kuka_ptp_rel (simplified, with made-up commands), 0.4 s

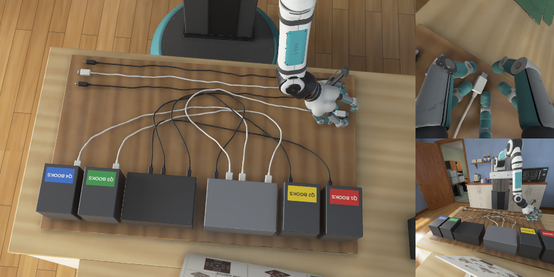R joints -25 71 95 -75 -41 127, 507 388 40, 4 72 -70, 94 -27 -22, 47, tips 0 -33 147, 31 -10 147, 19 26 147, -16 25 146, -28 -11 145. Torso joints 852. Base. Camera 1075 31 1412, -31 -2 -95, -7 100 0

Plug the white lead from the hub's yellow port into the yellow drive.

PTP_REL {A1 -0.02, A2 0.27, A3 -0.25, A4 0.05, A5 0.00, A6 -0.03}
GRIP(40.3)
SET_thumb({thumb_x 0.0, thumb_y 6.3, thumb_z -0.4})
SET_index({index_x -5.1, index_y 2.4, index_z -0.5})
SET_middle({middle_x -3.3, middle_y -4.4, middle_z 0.5})
SET_ring({ring_x 3.8, ring_y -6.4, ring_z -0.4})
SET_little({little_x 6.1, little_y 2.2, little_z 0.8})
